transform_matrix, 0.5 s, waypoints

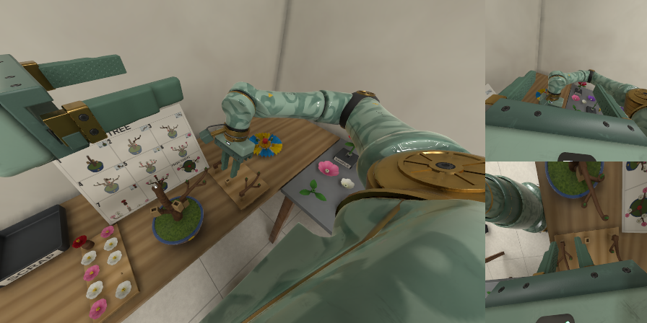R 411 -223 198, -2 26 -97, 100 8 0, 32. L 360 -82 522, 20 -98 -7, -98 -20 2, 110. Base. Head -40 48. Camera 142 -51 592, 51 -43 -75, -64 -77 0
right matrix: -0.083 0.996 -0.018 0.411 0.962 0.084 0.260 -0.223 0.261 0.004 -0.965 0.198; gripper: 0.032
left matrix: 0.030 -0.980 0.195 0.360 -0.065 -0.197 -0.978 -0.082 0.997 0.016 -0.070 0.522; gripper: 0.110
base: 0.000 0.000 0.000
head: -0.699 0.842

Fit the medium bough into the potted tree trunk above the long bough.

right matrix: 0.003 1.000 0.002 0.387 0.986 -0.003 0.166 -0.264 0.166 0.001 -0.986 0.136
left matrix: 0.029 -0.980 0.196 0.360 -0.066 -0.198 -0.978 -0.082 0.997 0.016 -0.070 0.522
